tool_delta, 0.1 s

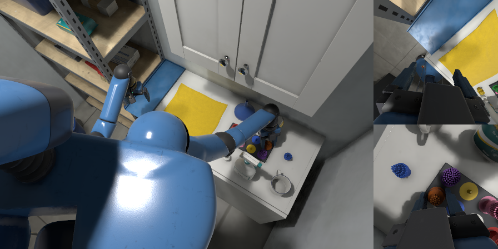R 282 1209 418, 8 93 -37, -98 0 -20, 48. L -369 1036 627, 0 100 0, 100 0 5, 94. Base. Camera 1246, -10 91 41, 99 11 0

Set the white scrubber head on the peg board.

R503500493500500500500 L500500500 B500500500
